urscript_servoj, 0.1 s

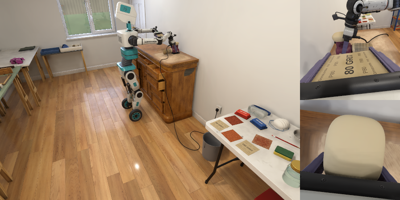R joints 84 11 -75 51 -116 80 41, 694 -114 977, 36 -1 -93, -4 -100 -1, 98. L joints 90 40 -91 56 -19 67 -84, 621 112 1124, 11 -94 -31, -99 -12 0, 111. Torso joints 388. Base. Camera -664 -2269 1669, 34 79 -52, 91 -42 -4
servoj([1.4683, 0.1954, -1.3142, 0.8863, -2.0298, 1.4030, 0.7081]) # right
rq_move(61) # right
servoj([1.5685, 0.6896, -1.5968, 0.9859, -0.3232, 1.1709, -1.4578]) # left
rq_move(33) # left
set_torso([0.388])
set_base([0.000, 0.000, 0.0000])

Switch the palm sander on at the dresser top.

servoj([1.4309, 0.2632, -1.3162, 0.9120, -2.0201, 1.3791, 0.6744]) # right
rq_move(80) # right
servoj([1.5680, 0.6752, -1.5980, 0.9638, -0.3234, 1.1787, -1.4576]) # left
rq_move(56) # left
set_torso([0.387])
set_base([0.000, 0.000, -0.0001])
